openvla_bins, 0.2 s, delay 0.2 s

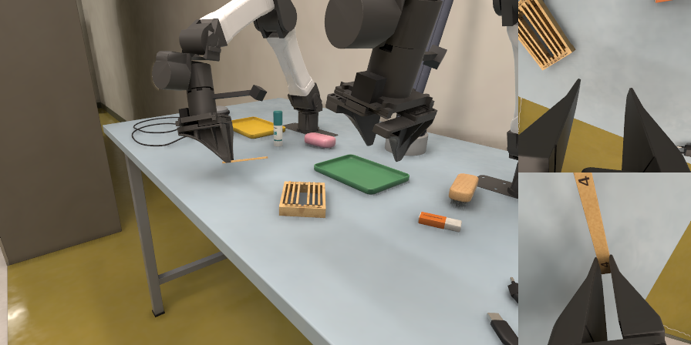R -62 -32 738, 13 99 4, -31 8 -95, 11. L 180 -38 512, -11 83 54, 61 49 -63, 47. Camera 1159, -3 -93 -38

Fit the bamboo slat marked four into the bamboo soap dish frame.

141 127 117 107 109 121 28 119 121 139 137 125 134 112
